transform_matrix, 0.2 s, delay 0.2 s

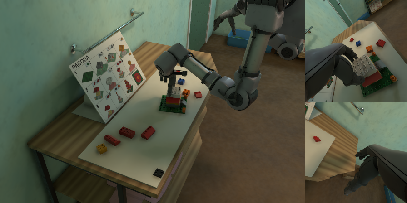R 401 -303 993, 1 -10 -100, 100 1 1, 96, tips 15 -12 123, 26 105 124, 5 106 125, -16 106 122, -40 102 103. L 395 196 858, 0 -2 -100, -50 87 -1, 57, tips 15 -11 124, 24 -83 125, 5 -83 125, -12 -43 55, -28 -40 51. Base. Camera -239 1089 1583, 52 -62 -59, -77 -64 0
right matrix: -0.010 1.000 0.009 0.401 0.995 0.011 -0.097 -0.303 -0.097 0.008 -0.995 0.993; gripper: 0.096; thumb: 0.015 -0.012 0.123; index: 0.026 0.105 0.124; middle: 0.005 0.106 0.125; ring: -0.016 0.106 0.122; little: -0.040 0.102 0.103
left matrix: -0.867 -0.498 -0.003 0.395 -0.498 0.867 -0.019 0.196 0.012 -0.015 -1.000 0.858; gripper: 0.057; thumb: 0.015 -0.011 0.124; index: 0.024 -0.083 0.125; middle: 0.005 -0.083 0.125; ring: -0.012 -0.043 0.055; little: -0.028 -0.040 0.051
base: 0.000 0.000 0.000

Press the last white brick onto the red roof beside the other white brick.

right matrix: -0.010 1.000 0.009 0.401 0.995 0.011 -0.097 -0.303 -0.098 0.008 -0.995 0.993
left matrix: -0.867 -0.498 -0.013 0.391 -0.498 0.867 -0.019 0.197 0.021 -0.010 -1.000 0.844; gripper: 0.043; thumb: 0.017 -0.045 0.117; index: 0.022 -0.064 0.123; middle: 0.005 -0.066 0.122
